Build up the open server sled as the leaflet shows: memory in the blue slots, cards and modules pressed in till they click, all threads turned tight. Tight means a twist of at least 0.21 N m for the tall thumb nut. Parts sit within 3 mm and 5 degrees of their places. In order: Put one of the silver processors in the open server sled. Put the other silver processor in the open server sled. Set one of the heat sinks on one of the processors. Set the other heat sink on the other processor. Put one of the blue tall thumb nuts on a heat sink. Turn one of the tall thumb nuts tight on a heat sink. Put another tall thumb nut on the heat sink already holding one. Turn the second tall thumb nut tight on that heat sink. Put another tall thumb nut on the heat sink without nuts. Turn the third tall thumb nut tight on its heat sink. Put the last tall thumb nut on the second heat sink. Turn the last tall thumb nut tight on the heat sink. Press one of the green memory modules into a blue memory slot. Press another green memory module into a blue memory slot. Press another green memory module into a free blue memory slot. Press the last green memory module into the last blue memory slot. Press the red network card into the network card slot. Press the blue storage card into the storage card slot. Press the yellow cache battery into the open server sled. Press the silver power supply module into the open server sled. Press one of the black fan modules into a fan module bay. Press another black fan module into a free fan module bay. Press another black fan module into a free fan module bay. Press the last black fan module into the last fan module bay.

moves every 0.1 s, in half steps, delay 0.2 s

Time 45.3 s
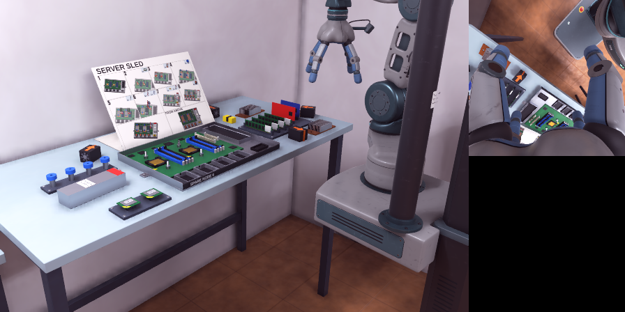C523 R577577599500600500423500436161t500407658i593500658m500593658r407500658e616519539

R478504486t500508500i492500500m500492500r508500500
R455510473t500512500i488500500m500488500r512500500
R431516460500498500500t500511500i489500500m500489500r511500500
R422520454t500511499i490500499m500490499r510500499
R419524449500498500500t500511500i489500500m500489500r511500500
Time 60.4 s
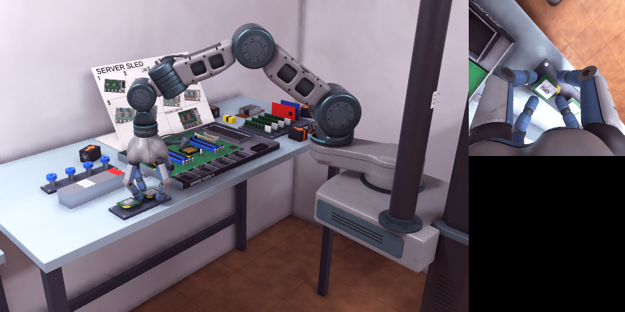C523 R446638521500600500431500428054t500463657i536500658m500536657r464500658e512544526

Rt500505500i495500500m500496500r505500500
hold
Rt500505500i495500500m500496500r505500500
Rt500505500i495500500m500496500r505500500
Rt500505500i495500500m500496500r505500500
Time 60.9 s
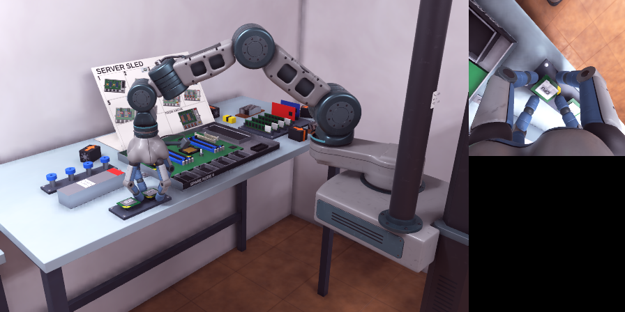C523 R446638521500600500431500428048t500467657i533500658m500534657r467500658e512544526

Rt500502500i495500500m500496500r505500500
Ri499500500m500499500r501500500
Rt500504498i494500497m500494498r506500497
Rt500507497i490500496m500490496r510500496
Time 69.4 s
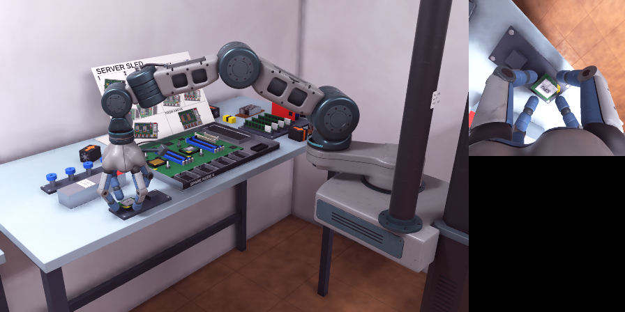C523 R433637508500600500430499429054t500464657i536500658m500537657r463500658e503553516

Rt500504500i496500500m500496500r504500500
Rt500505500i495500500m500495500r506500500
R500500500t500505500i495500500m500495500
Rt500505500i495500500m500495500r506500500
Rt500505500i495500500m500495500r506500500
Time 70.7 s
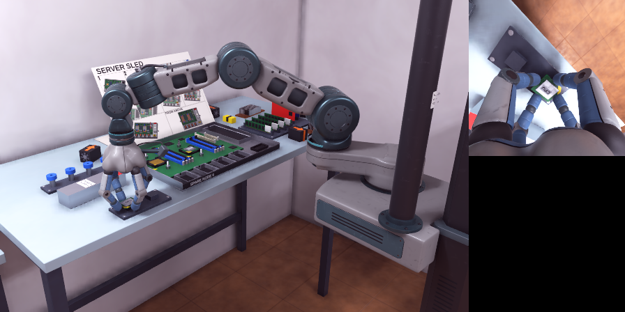C523 R433638508500600500430499429041t500471657i529500657m500530658r472500657e503554516

R507458556
R509468584
R511480601
R511488606
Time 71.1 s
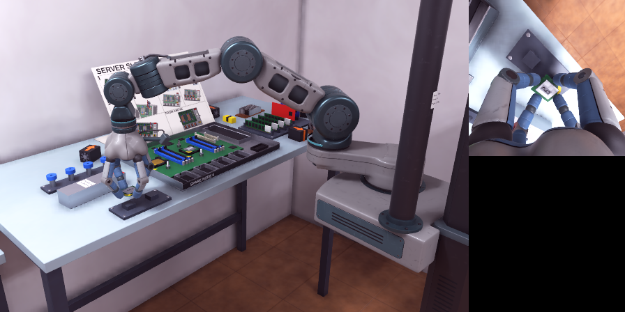C523 R434631516499600500430499429041t500471657i529500657m500530658r472500657e504551519

R510494604
R510496604
R511500606
R511500606
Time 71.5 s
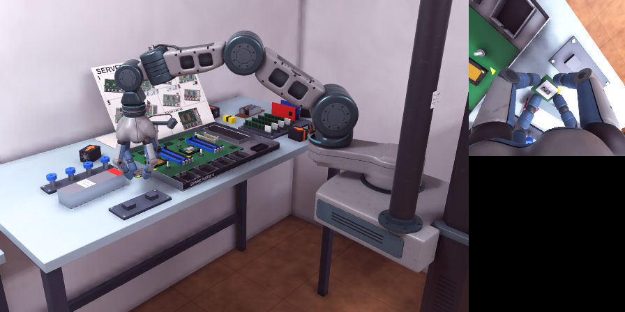C523 R437629537500600499430499429041t500471657i529500657m500530658r472500657e507549531

R511504606
R512506603
R511512601
R510518593
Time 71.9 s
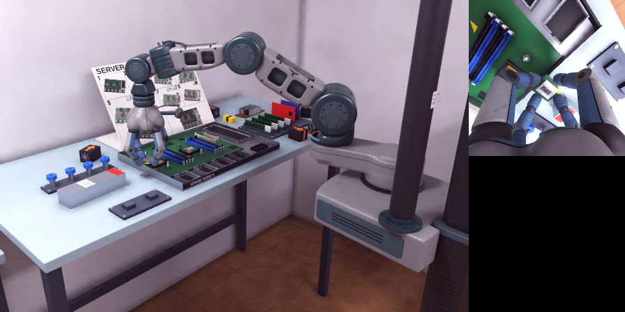C523 R439629560500600499430499429041t500471657i529500657m500530658r472500657e508551542

R506528566
R502532535
R501522512
hold
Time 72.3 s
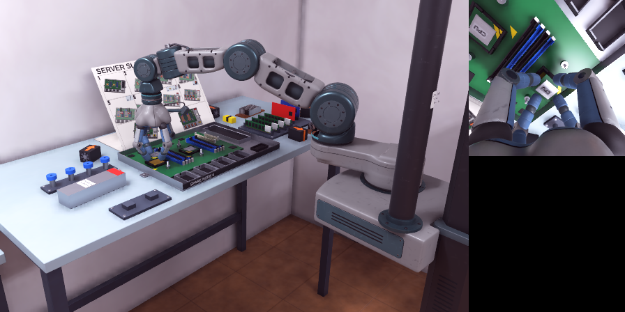C523 R441634576500600499430499429041t500471657i529500657m500530658r472500657e508557552

hold
hold
R500500500
R501502502
R501504502
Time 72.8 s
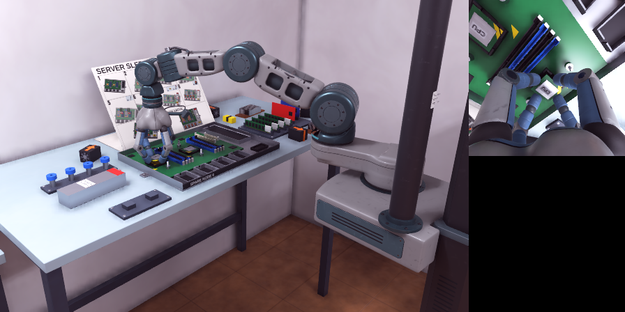C523 R441636577500600499430499429041t500471657i529500657m500530658r472500657e508559553

R502506499
R502508499
R500506500
R498504501
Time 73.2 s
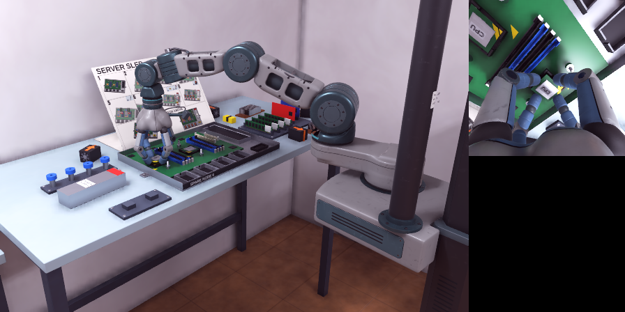C523 R441637577500600499430499429041t500471657i529500657m500530658r472500657e508559553

R500502500
hold
hold
hold
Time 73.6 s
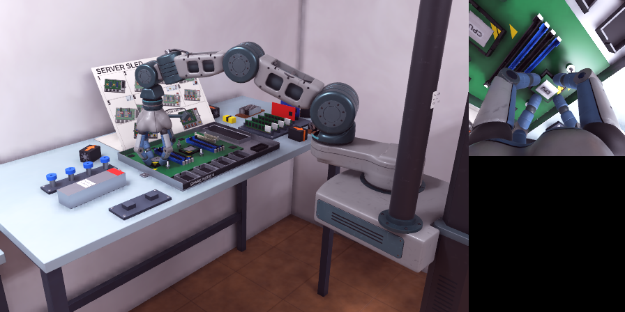C523 R441638577500600500430499429041t500471657i529500657m500530658r472500657e508559553

Rt500503499i496500498m500495498r505500498
Rt500501500i499500500m500501500r499500500
Rt500498500i502500500m500502500r498500500
Rt500496500i504500500m500504500r496500500
Rt500496500i504500500r496500500
Rm500503500r497500500
Ri502500500m500501500r497500500
Rt500499500
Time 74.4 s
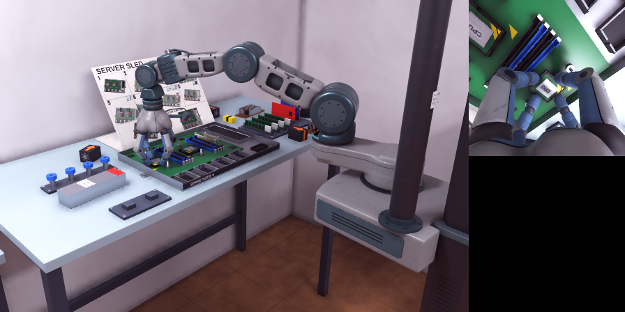C523 R441638577500600500430499429048t500467657i532500657m500534658r469500658e508559553

R502486503i501500500
R509462506
R530446519500504500500t500488500i512500500m500511500r488500500
R565446538500510500500t500478500i523500500m500522500r477500500
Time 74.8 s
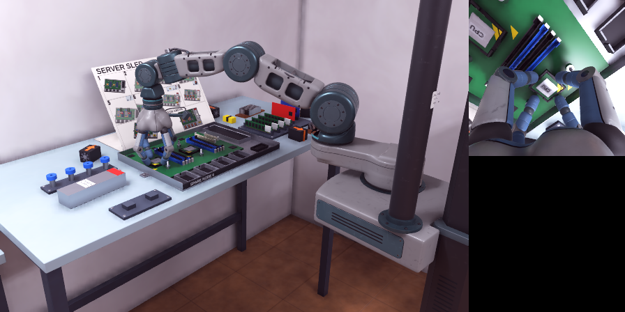C523 R442636577500600500430499429051t500466657i534500657m500535658r466500658e508559553

R593458555500516500500t500480500
R609472564498518501500
R612486564499518498500
R613494566499518498500i502500500r498500500
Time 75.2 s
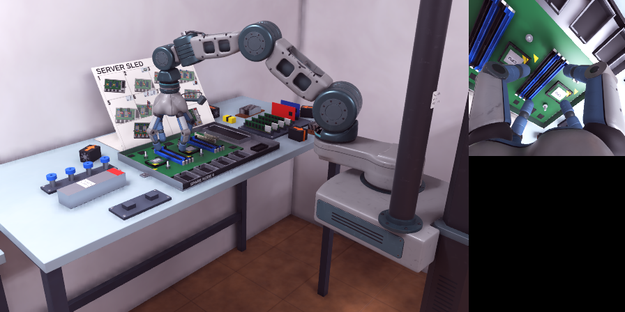C523 R456626586499600500424499435089t500446658i554500658m500554658r446500658e518546557

R613498566499518498500
R613500566499518498500
R613500566499518498500
R611500567501518497500
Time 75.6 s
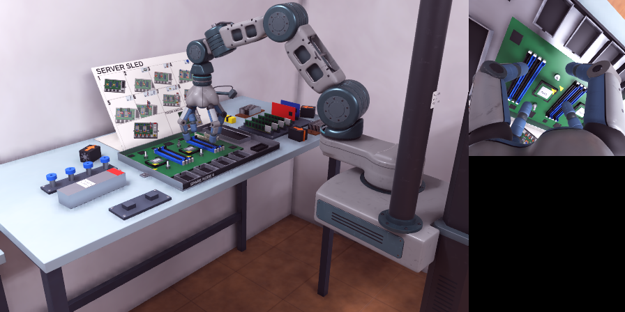C523 R479625599499600499416499445094t500444658i557500658m500557658r443500658e535535563

R611500567501518497500
R613500566499516498500
R613500566500518500500e569488530
R613500566500518500500
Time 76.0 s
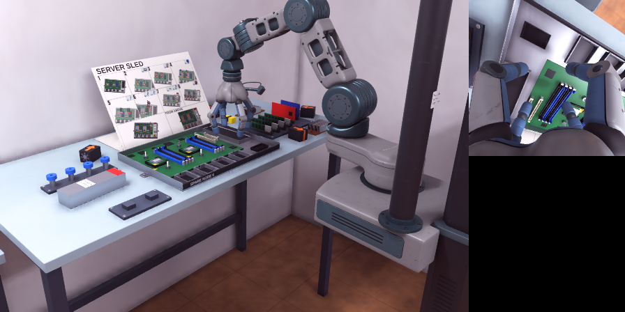C523 R503625613500600500410499457094t500444658i557500658m500557658r443500658e550530568

R611500567500518500500
R610500566501518497500
R611498567501518497500
R613498566500518500500
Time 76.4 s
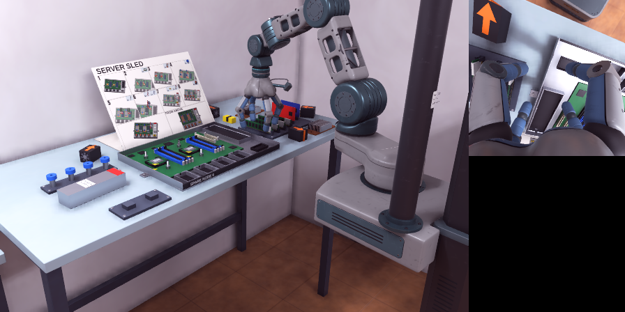C523 R526625627499600499405499468094t500444658i557500658m500557658r443500658e564528574

R613500566500518500500
R613500566502518499500
R611502567502518499500
R613504566500518500500
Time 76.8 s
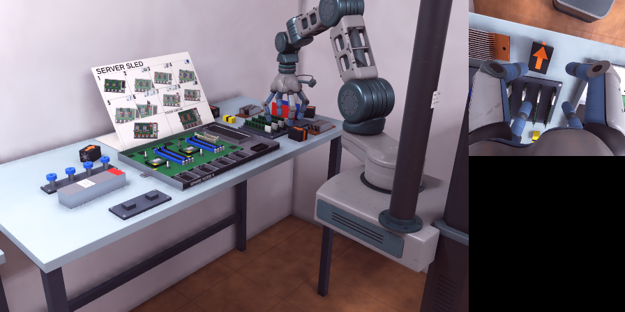C523 R550625640500600499402499481094t500444658i557500658m500557658r443500658e575528580

R609508564500518500500
R605514562502516499500
R584524549502512499500
R553534532502508499500
